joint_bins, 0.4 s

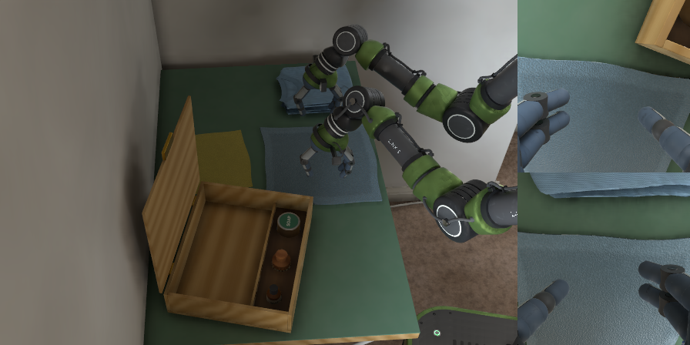R joints 26 17 91 28 -79 136, 586 -410 100, 0 0 -100, -94 -35 0, 64, tips 0 -41 146, 12 40 147, -12 40 147. L joints -48 32 68 -36 -81 -117, 534 -191 101, 0 0 -100, 97 25 0, 63, tips 0 41 145, 12 -39 147, -12 -39 147. Torso joints 620. Base. Camera 469 928 1349, 14 -65 -75, -98 -19 -1

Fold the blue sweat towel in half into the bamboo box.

128 124 100 133 155 112 130 128 128 128 128 128 128 128 128 128 128 129 93 123 155 149 129 128 128 128 128 128 128 128 128 128 128 128 128 128
